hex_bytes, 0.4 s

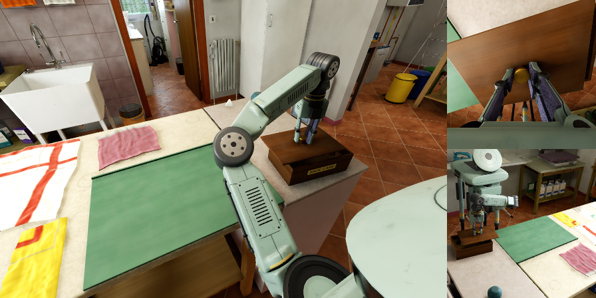R 274 424 594, 0 100 0, 100 0 4, 28. Base. Camera 567, -2 62 78, 100 3 0

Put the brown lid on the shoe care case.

84B9C387B7FB7FE81BD43800800800
